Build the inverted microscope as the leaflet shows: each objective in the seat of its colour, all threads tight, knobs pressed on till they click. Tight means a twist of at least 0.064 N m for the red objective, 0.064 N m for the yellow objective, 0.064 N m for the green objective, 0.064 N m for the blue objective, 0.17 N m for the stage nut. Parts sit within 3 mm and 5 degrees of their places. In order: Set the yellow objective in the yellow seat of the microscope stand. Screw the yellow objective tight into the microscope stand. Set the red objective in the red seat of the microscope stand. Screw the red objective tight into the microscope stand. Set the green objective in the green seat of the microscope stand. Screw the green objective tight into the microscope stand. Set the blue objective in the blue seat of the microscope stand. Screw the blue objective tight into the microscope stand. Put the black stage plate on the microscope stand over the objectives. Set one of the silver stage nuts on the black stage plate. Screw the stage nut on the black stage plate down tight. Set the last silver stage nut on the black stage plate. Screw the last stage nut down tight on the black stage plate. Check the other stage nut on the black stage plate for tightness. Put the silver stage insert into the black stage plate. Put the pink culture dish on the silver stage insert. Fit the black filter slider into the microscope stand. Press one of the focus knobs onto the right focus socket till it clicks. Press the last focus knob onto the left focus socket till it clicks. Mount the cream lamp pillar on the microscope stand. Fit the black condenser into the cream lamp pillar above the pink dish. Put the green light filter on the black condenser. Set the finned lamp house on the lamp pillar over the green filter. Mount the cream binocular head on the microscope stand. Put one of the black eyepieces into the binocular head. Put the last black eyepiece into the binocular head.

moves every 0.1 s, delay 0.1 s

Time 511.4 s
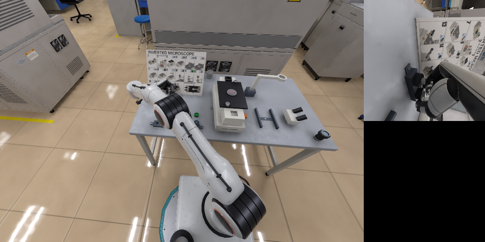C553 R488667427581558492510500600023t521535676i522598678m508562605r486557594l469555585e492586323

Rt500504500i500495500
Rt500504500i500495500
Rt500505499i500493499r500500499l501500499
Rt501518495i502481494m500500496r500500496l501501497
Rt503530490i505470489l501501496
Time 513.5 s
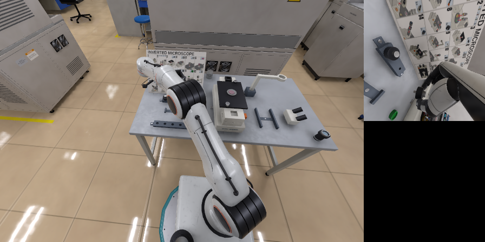C553 R510646417564564458529530591018t521539676i523592678m509564589r486561580l469559572e508570323

R549486484478511524500
R543486484481507527500
R539486485484504530500
R537484487488502532500
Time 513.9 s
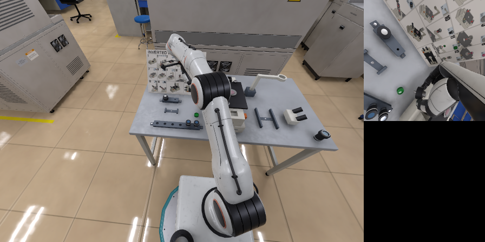C553 R527641408532567433519565574018t521539676i523593678m509564589r486561580l469559572e527566326

R535484489492500533500
R533482492496497534500
R530481495501496534500
R528480499506495534500
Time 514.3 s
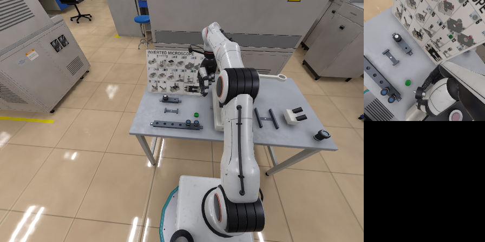C553 R537635405505570429486571569018t521539676i523593678m509564589r486561580l469559572e540563326

R528480503510495533500t506534489
R528480506514496532500
R529480508517498530500
R531480510521500527500
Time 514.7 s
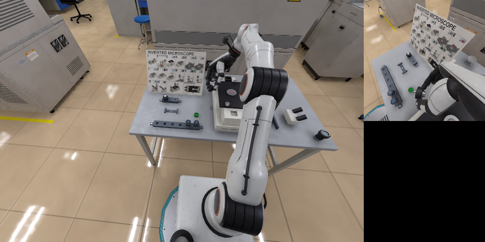C553 R548626408472577443449538577018t522538676i523592678m509564589r486561580l469559572e560560321

R535481511524503525500
R540483511526506522500
R545486510527509519500
R550490510528513516500
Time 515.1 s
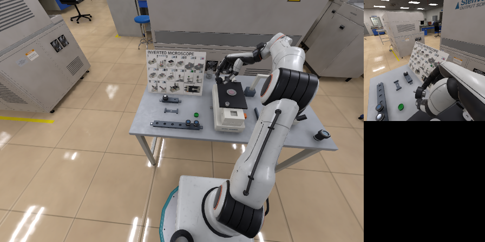C553 R563619415444579476449490586018t522538676i523592678m509564589r486561580l469559572e572558314

R554493510528517513500
R558499510527520509500
R561506510525522506500
R559515511521522505500
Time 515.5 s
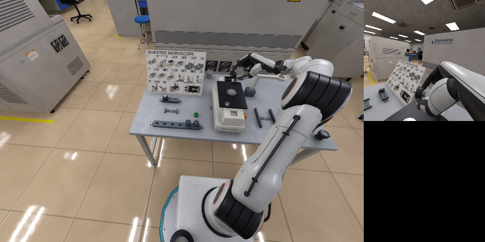C553 R586617423433570524476449583018t522538676i523592678m509564589r486561580l469559572e581557306

R555523513518522503500
R545534516514520501500
R533541518510517500500
R519550519506513500500
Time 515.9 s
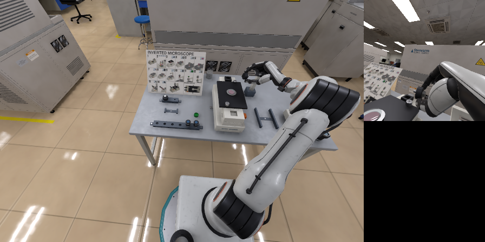C553 R605627430441561553498433574018t523538676i523592678m509564589r486561580l469559572e587561307

R508552519504510500500
R499545516
R495534511501504499500
R493520506
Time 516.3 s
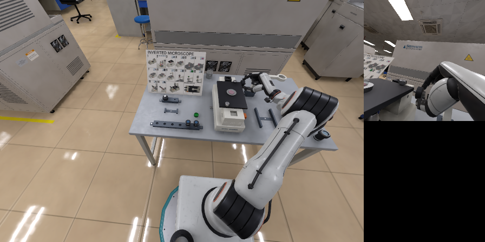C553 R609648438447557562506429571018t523538676i523592678m509564589r486561580l469559572e592575315

R493510503
R495504501
R496502500
hold
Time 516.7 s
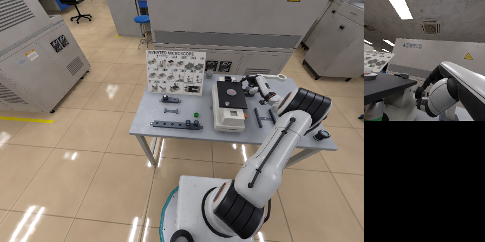C553 R607651440448558563507429570018t523538676i523592678m509564589r486561580l469559572e591575316

hold
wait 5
R498499499
hold
hold
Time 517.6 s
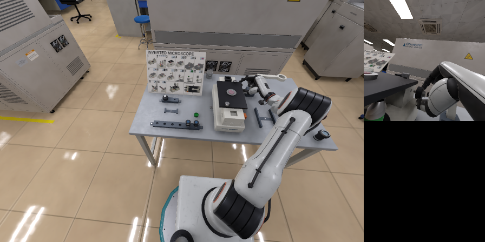C553 R606651440448558563507429570018t523538676i523592678m509564589r486561580l469559572e591575316

R499498500
hold
hold
R498499499
R496499499
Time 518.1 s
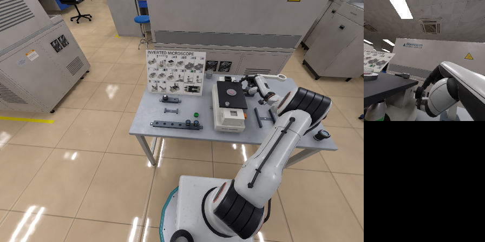C553 R606651440448558563507429570018t523538676i523592678m509564589r486561580l469559572e591575316

R495499499
R495498499
R494498499
R494499500
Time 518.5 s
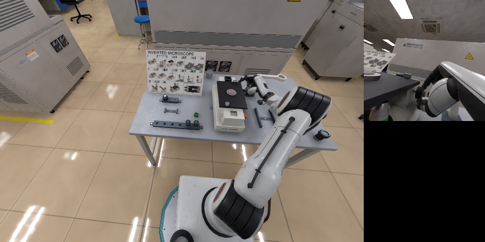C553 R605651440448558563507429570018t523538676i523592678m509564589r486561580l469559572e590574316

R494499500
R495499500
R495498499
R494498499
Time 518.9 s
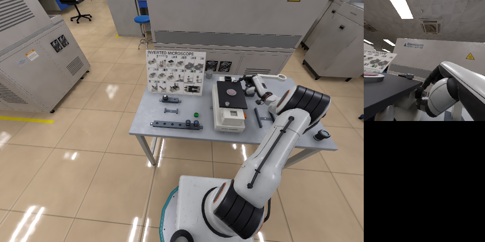C553 R602651440448558563507429571018t523538676i523592678m509564589r486561580l469559572e589574316

R494498500
R495499500
R496499499
Rt506535488
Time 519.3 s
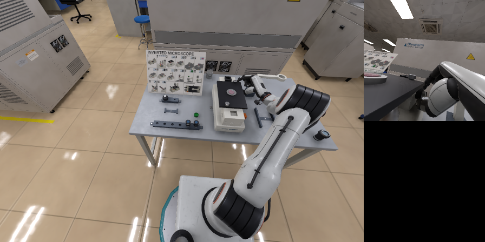C553 R601651440448558563507429570018t522538676i523592678m509564589r486561580l469559572e588573316

hold
R499499499
hold
hold
hold
